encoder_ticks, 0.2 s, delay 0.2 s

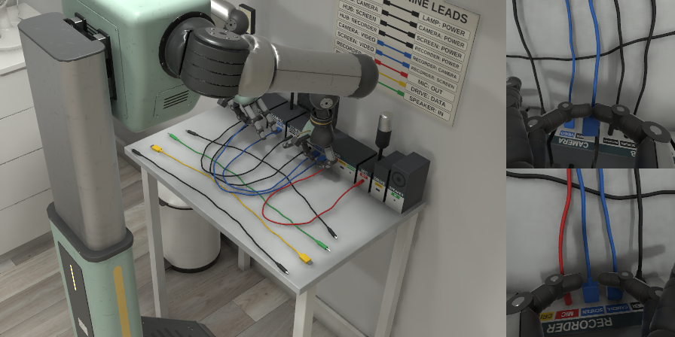R joints 72 13 -107 69 -60 -9 54, 553 -59 30, 4 6 -100, -3 100 6, 15, tips 0 -17 129, 23 102 130, 0 15 130, -23 102 130. L joints 73 40 -105 101 -57 -19 59, 490 166 71, 11 -11 -99, -5 99 -12, 0, tips 0 11 129, 23 -88 140, 0 -6 131, -23 -88 140. Torso joints 866. Base. Camera -555 -1086 1156, 51 60 -61, 77 -64 2
2872,2201,827,2833,1368,1951,2662,15,0,-17,129,23,102,130,0,15,130,-23,102,130,2882,2505,855,3194,1396,1830,2718,0,0,11,129,23,-88,140,0,-6,131,-23,-88,140,866,0,0,2048

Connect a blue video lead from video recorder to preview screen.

2905,2238,830,2928,1342,1939,2725,14,0,-16,129,23,103,129,0,15,130,-23,103,129,2882,2505,855,3195,1396,1830,2719,0,0,9,128,23,-90,138,0,-1,128,-23,-90,138,866,0,0,2048
